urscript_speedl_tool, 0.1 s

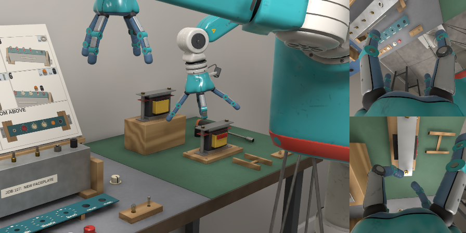R 92 353 1357, 18 98 1, 7 0 -100, 25, tips 0 -19 112, 96 0 108, 0 19 112, -96 0 109. L -108 134 971, 0 100 0, 49 0 87, 126, tips 0 73 123, 73 0 123, 0 -73 123, -73 0 123. Base. Camera 1324, 1 25 97, 100 -3 0

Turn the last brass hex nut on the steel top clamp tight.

speedl(in_tool([0.099, 0.043, -0.137, 0.01, -0.10, -0.52]), a=5) # right
rq_move(196) # right
set_thumb([0.000, -0.013, -0.002]) # right
set_index([0.000, 0.000, 0.000]) # right
set_middle([0.000, 0.000, 0.000]) # right
set_ring([0.000, 0.000, 0.000]) # right
speedl(in_tool([0.000, 0.000, 0.000, 0.00, 0.00, 0.00]), a=5) # left
rq_move(0) # left
set_thumb([0.000, 0.000, 0.000]) # left
set_index([0.000, 0.000, 0.000]) # left
set_middle([0.000, 0.000, 0.000]) # left
set_ring([0.000, 0.000, 0.000]) # left
set_base([0.000, 0.000, 0.00])
